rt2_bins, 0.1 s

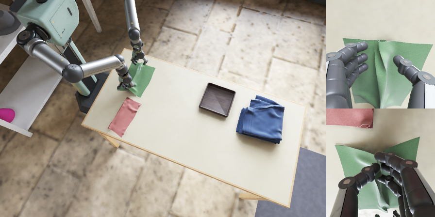R 538 -119 63, 0 -1 -100, -100 1 0, 0, tips 0 -10 144, 23 -1 144, 0 8 148, -23 -3 144. L 536 106 49, -1 0 -100, 100 0 -1, 46, tips 0 33 145, 23 -31 147, 0 -31 146, -23 -31 147. Base. Camera 1089 -707 1443, -16 34 -93, 93 36 -3

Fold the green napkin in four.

0 128 128 128 128 128 128 255 128 128 128 128 128 128 128 128 128 128 128 128 127 128 126 128 128 128 161 128 128 128 128 128 128 128 128 128 128 128 128 128 128 128
